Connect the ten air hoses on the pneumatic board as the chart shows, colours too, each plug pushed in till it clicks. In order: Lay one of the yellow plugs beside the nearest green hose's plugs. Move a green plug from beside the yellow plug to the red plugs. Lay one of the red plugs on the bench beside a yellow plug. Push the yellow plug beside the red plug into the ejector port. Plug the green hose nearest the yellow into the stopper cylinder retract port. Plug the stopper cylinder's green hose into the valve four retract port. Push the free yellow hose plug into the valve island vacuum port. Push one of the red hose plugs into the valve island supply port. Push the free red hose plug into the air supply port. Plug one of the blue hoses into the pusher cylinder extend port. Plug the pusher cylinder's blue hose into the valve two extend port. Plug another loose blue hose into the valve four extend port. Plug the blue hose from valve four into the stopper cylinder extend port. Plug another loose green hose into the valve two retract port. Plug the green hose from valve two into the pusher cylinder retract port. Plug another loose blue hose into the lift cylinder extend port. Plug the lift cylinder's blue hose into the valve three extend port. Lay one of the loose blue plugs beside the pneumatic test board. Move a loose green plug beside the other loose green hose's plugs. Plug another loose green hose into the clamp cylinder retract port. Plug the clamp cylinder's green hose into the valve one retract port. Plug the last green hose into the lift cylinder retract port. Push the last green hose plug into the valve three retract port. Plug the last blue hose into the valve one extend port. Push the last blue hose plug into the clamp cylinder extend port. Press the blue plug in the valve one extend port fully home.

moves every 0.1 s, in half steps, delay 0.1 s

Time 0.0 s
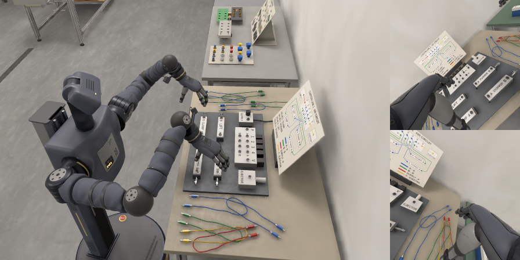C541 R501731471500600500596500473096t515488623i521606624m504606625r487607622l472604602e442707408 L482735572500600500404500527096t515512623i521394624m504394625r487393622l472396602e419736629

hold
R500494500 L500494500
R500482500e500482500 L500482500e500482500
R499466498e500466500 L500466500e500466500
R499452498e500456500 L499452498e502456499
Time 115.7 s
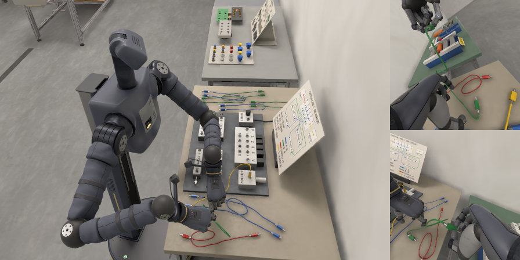C541 R491749418504594534599500489002t518534606i518557608m507545562r490542556l478541551e390731396 L498783457492600499486500599044t515494620i515413621m506456574r490460566l478461560e501752559

L500472500
hold
L500498500
hold
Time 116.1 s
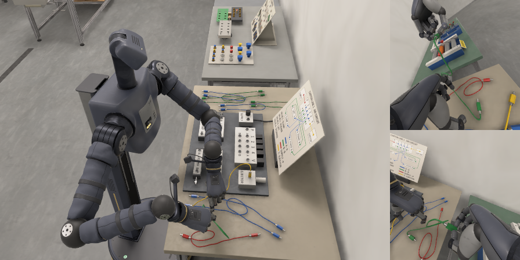C541 R491749418504594534599500489002t518534606i518557608m507545562r490542556l478541551e390731396 L498776457492600499486500599044t515494620i515413621m506456574r490460566l478461560e502750558

Rt501506497i502491495r500501499l500501499
hold
hold
hold
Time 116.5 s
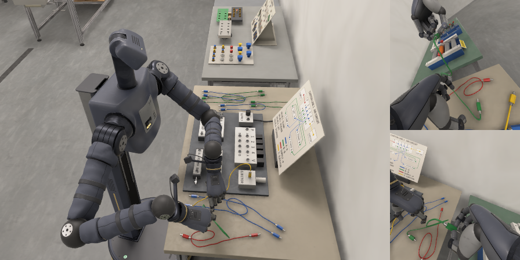C541 R491749418504594534599500489002t518534606i519557608m507545562r490543555l478542551e390731396 L499776457492600499486500599044t515494620i515413621m506456574r490460566l478461560e502750558

hold
R509504518509504498500 L509486516495498504500t500496495i500508489
R520510540520506497500 L520472533491496504500t501488486i501512486
R533516563532510496500 L534456552488492507500t501488487i501511489
R543520580540512493500 L545442566484490509500t501491492i502509496
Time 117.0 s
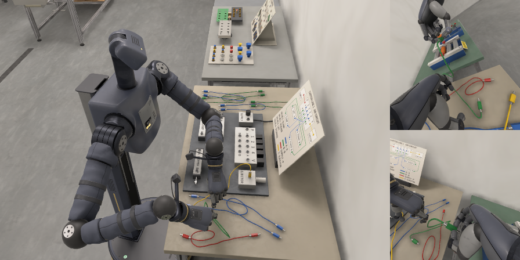C541 R493750422505591541599500487002t518534606i519557608m507545562r490543555l478542551e391733397 L500773459490599495484503599034t516488614i515421611m506456574r490460566l478461560e503750562

R547524592546514490500 L553432573480484510500t501492498i501505500
R548524596547516489500 L555430569480478513500t501491500i501505500
R548526599549516488500 L551436547481468515500i500505500
R549526598548516486500 L543448523481460517500t500504499i500502499
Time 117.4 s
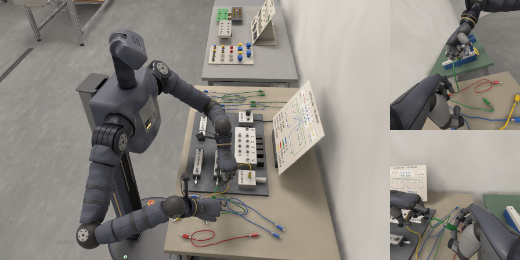C541 R502754439514576564598500478002t518534606i519557608m507545562r490543555l478542551e397747405 L510761472485597482474514596019t517477607i517429608m506456574r490460566l478461560e505750579

R546526590545516486500 L531462501482458516500t500502499i501505499m500500498r500500499l501500498
R539524581540514487500 L520472490485462514500t500499500i500502500m500501500r500500501l501500500
R529518561530512490500 L512482489487470510500t500497501m500500501r500500501
R520512543520508493500 L508490491491480504500t500499500m500500501l500500501
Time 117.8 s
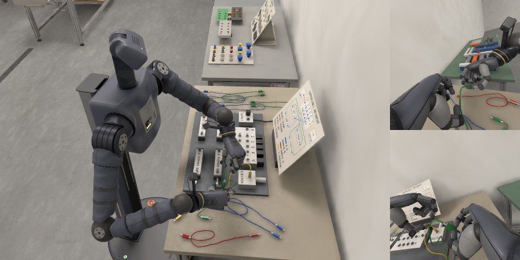C541 R514759463530545584594501466002t518534606i519557608m507545562r490543555l478542551e401765422 L518750475482591462443522580014t517475606i518435607m506456573r490460565l479461559e503752581

R510506523509504496500 L504496495496490501500t500498499i500503499m500500499r500500499l500500499
Lt500498500i500500501m500499500r499500500l500499500
Lt500498499i500502499m500500499r500500499l500500499
L499500498500500500500t501500500i500499500m500500501r500500501l500500501
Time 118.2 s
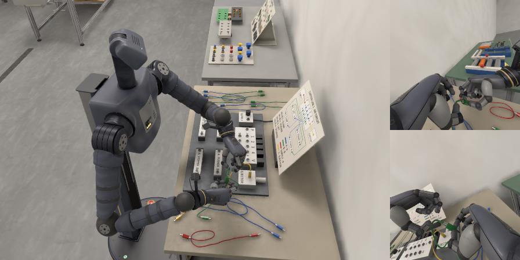C541 R517760469534536587593501463002t518534606i519557608m507545562r490543555l478542551e401769429 L519748474484588456436524573011t517472606i518436607m506457573r490460566l479461559e501754580

L500500500i500499500
Lt500500501
hold
hold
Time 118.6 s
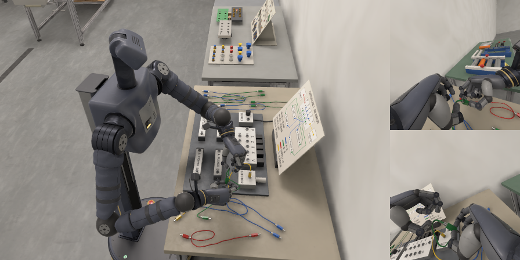C541 R517760468534536587593501463002t518534606i519557608m507545562r490543555l478542551e401769429 L519748473484588456435524573011t518472606i518435608m506457574r490460567l479461560e501754580

hold
hold
L496506495500500503500
L493514490496502505500
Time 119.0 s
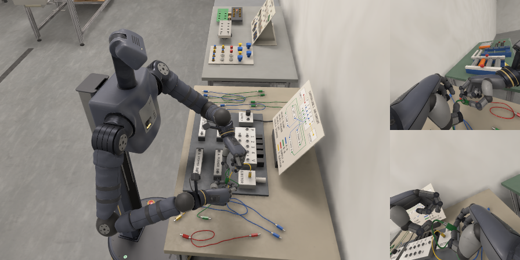C541 R517760468534536587593501463002t518534606i519557608m507545562r490543555l478542551e401769429 L519748473484588456436524573011t517471607i518435608m506457574r490460567l479461560e501754580

L492522486496502505500
L491526484495502504500t500496499i500504500
L492522486t500497499i500502499m500500499r500500499l500500499
L494516492t500497500i500503500m500499500
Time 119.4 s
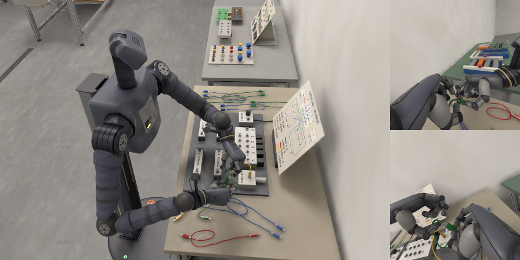C541 R517760468534536587593501463002t518534606i519557608m507545562r490543555l478542551e401769429 L518752471480587454436523573010t517471607i518435608m506457574r490460567l479461560e499757579

L498508497t500499499i500502499m500500499
Lt500499500i500501500m500500501
Lt500500499i500502499m500501500
L500500500t500499501i500503501m500500501l500500501
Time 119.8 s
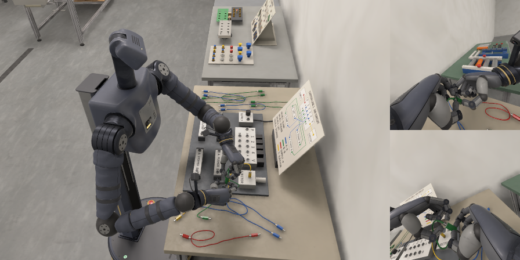C541 R517760468534536587593501463002t518534606i519557608m507545562r490543555l478542551e401769429 L517755469480586454436524573006t517468606i518438607m506456573r490460566l478461559e497758579

Lt501500500i500501500
Lt501497499i501503499m500499499r500500499l501500499
Lt500501500i500501500m500499500r500500501l501500500
Lt500498499i500503499m500500499r500500499l500500499
Lt500499501i500500501m500500501r500500501l500500501
L500500500t500499500i500501500r499500500l500499500
L499504498t500499501i500499501r500500501l500500501
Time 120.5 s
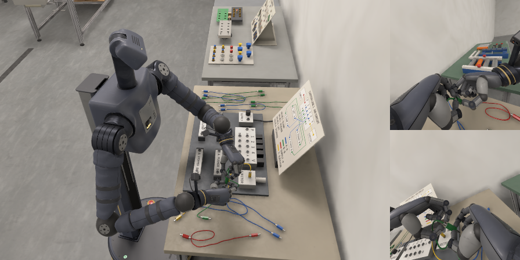C541 R517760468534536587593501463002t518534606i519557608m507545562r490543555l478542551e401769429 L517755469480586454436524573002t518466606i518442607m506456574r490460566l479461559e497758579

L498506497t500499499i500502499m500500499r500500499l500500499
Lt499498500i500503500m500500501r500500501l500501500
Lt499496501m500500501r500500501
L500502500t500499500i500502499m499500500r500499500
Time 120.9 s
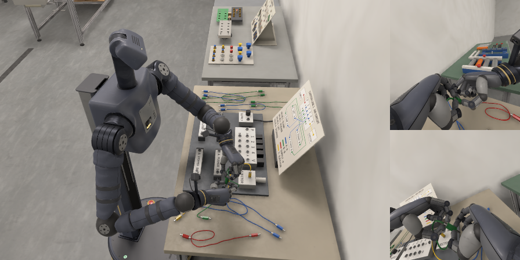C541 R517760468534536587593501463002t518534606i519557608m507545562r490543555l478542551e401769429 L517755469480586454436524573000t517464606i518442608m507456574r490460566l478461559e497758579

Lt501496498i501505497m500500497r500500497l501499498
Lt501494497i501507496
Lm500500497r500500497l501499497
Lm500500497r500500497
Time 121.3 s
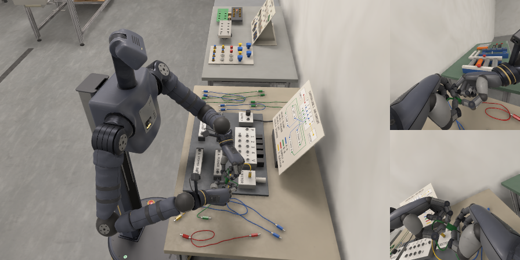C541 R517760468534536587593501463002t518534606i519557608m507545562r490543555l478542551e401769429 L517755469480586454436524573000t518463605i518442608m506456572r490460564l479461558e497758579

Lm500500497r500500497l500500498
Lm500500497r500500497l500500498
hold
Lm500500497r500499497l500499498
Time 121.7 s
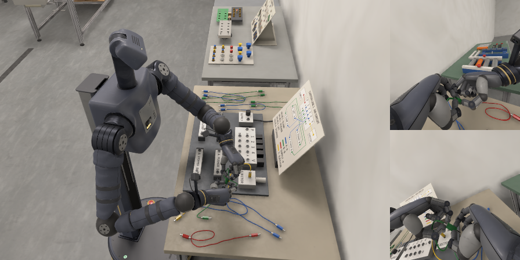C541 R517760468534536587593501463002t518534606i519557608m507545562r490543555l478542551e401769429 L517755469480586454436524573000t518463605i518442608m506456568r490460560l479460555e497758579

hold
Lm500500497r500499497l500499498
hold
Lm500500498l500500499
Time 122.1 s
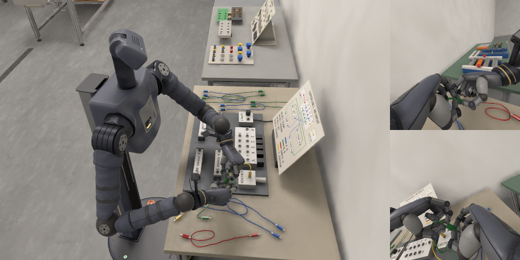C541 R517760468534536587593501463002t518534606i519557608m507545562r490543555l478542551e401769429 L517755469480586454436524573000t518463605i518442608m506456565r490459557l478459552e497758579

Lt500496498i501505497m500501500r500500501
Lt500500499i500501499m500501505r500501504l500500502
Lt500504501i500497500m500500506r500501508l501502506
Lt500504501i500496500m500500507l500501504
Lt500505502
Lm500500504r500500502l500500502
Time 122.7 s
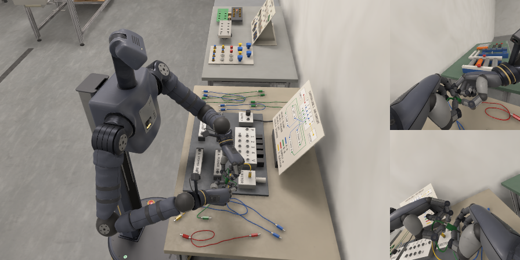C541 R517760468534536587593501463002t518534606i519557608m507545562r490543555l478542551e401769429 L517755469480586454436524573002t518465605i518440608m506457570r490460564l479461557e497758579

L500498500t500504502m500499504
L501494502t500501501m500499502
Lt500499500l500500501
L500496503
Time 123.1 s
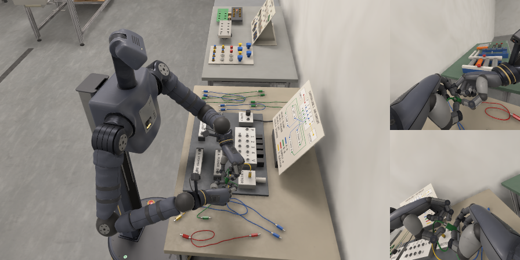C541 R517760468534536587593501463002t518534606i519557608m507545562r490543555l478542551e401769429 L517755469480586454436524573007t517469607i518438608m506456575r490460566l478461558e497758579

hold
Ll501500501
hold
hold
